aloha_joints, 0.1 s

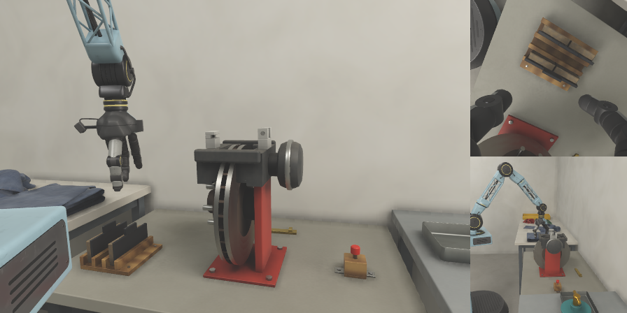R joints 8 28 3 111 -2 41 -7, 661 -61 239, 0 0 -100, 100 6 0, 85, tips 0 -59 176, 30 124 158, 0 49 178, -30 124 158. Torso joints 474. Base. Camera -198 -277 414, 98 -10 -15, -11 -99 -2
[0.141, 0.484, 0.052, 1.944, -0.042, 0.719, -0.126, 0.56, 0.000, -0.059, 0.176, 0.030, 0.124, 0.158, 0.000, 0.049, 0.178, -0.030, 0.124, 0.158, 0.474, 0.000, 0.000, 0.000]

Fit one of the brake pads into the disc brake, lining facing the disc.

[0.036, 0.568, -0.017, 1.914, 0.012, 0.664, 0.158, 0.49, 0.000, -0.050, 0.176, 0.030, 0.125, 0.157, 0.000, 0.048, 0.178, -0.030, 0.125, 0.157, 0.474, 0.000, 0.000, 0.000]
